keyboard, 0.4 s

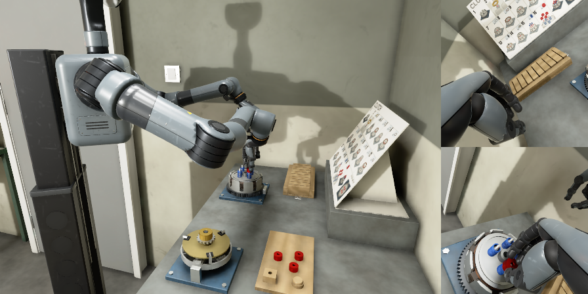R 105 403 1034, 0 100 -1, -18 1 98, 13, tips 16 32 123, 25 63 125, 6 61 124, -13 40 60. L 138 319 1283, 0 100 1, -95 0 30, 13, tips 17 -32 124, 25 -62 124, 6 -61 124, -13 -40 66. Base. Camera 524, 0 30 95, 100 1 0

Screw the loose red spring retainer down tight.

R> a1 w1 e47 x13 ring 0 1 -1
